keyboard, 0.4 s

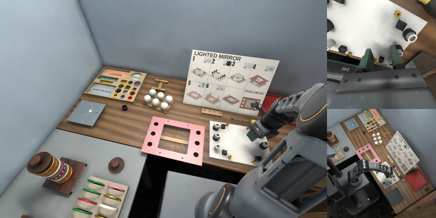R 415 593 310, -1 100 2, 94 1 35, 42. Base. Head 11 52. Camera 1463, 0 79 61, 100 0 0

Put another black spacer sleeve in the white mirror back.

> a100 r7 w34 i2 e6
